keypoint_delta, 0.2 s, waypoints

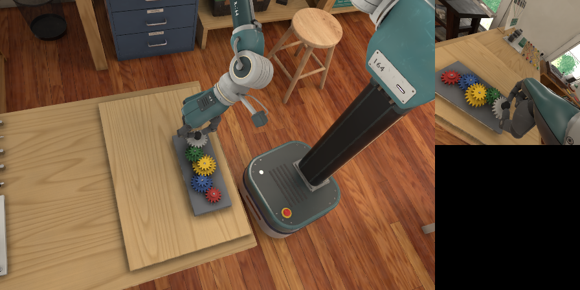R 45 691 385, -1 100 -1, -93 -2 -36, 9, tips 17 30 106, 18 63 107, 7 45 63, -10 42 56, -22 42 51. Base. Camera 771, 12 88 46, 99 -14 0

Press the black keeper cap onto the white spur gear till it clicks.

R513473510499502494472496483t498489501i498513500m500498507r500499504l500499503 B500500500
